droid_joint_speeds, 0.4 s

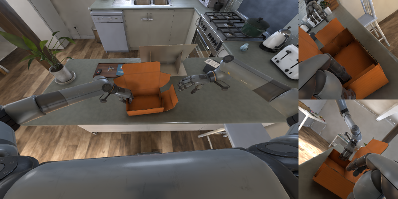R joints 26 73 -33 90 139 -71 -88, 497 -272 144, 1 42 -91, 2 91 42, 89, tips 17 -4 124, 29 101 125, 6 101 125, -17 101 121. L joints 44 64 -65 111 92 -45 -41, 485 121 62, 0 0 -100, -10 100 0, 3, tips 17 -35 123, 24 -54 125, 6 -56 124, -13 -57 121. Torso joints 809. Base. Head -4 57. Camera 118 -5 650, 54 -4 -84, -7 -100 0

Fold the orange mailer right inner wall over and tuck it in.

[-0.10, -0.64, 0.19, -0.95, 0.15, -0.61, -0.58, 0.26, 0.000, 0.036, 0.002, -0.002, -0.022, 0.002, 0.000, -0.004, -0.001, -0.001, 0.000, 0.000, 0.00, 0.00, 0.00, 0.00, 0.00, 0.00, 0.00, 1.00, 0.000, 0.000, 0.000, 0.000, 0.000, 0.000, 0.000, 0.000, 0.000, 0.000, 0.000, 0.000, 0.002, 0.000, 0.000, 0.000, 0.00, 0.00]
